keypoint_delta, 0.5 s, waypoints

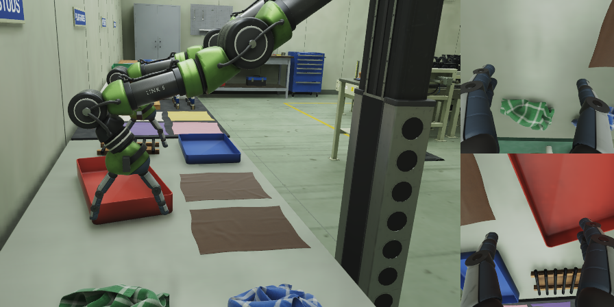R -288 379 1353, 0 100 0, -99 0 -16, 126, tips 0 -75 146, 12 74 147, -12 74 147. L -206 378 810, 0 100 0, 99 0 16, 126, tips 0 75 145, 12 -74 147, -12 -74 147. Base. Camera 1316, 1 29 96, 100 -4 0

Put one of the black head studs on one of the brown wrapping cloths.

R500500500 L500500500 B560395517
